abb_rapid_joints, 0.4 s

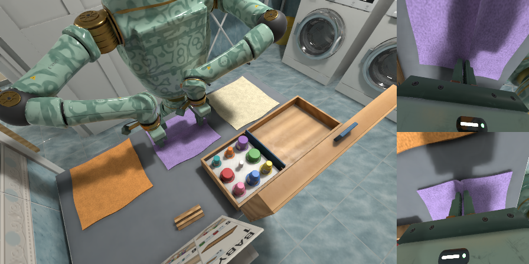R joints 94 61 -113 134 -138 86 -37, 341 -240 828, 1 0 -100, -100 0 -1, 7. L joints 96 0 -111 104 105 -84 41, 346 -56 827, 1 0 -100, -100 0 -1, 5. Torso joints 285. Base. Camera 771 -288 1422, -52 27 -81, 56 83 -8
T_ROB_R: MoveAbsJ [93.7,60.5,-113.1,134.4,-138.2,85.6,-36.7], vmax, fine, tool0;
T_ROB_R: g_MoveTo 6.7;
T_ROB_L: MoveAbsJ [96.4,-0.5,-110.8,103.5,105.2,-83.9,40.6], vmax, fine, tool0;
T_ROB_L: g_MoveTo 4.6;
Set_torso [284.5];
Set_base [0.0,0.0,0.0];

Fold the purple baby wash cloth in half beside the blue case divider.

T_ROB_R: MoveAbsJ [97.3,61.7,-111.2,136.2,-134.8,88.8,-38.9], vmax, fine, tool0;
T_ROB_R: g_MoveTo 7.8;
T_ROB_L: MoveAbsJ [99.9,-0.2,-108.9,104.8,109.5,-85.5,40.9], vmax, fine, tool0;
T_ROB_L: g_MoveTo 2.6;
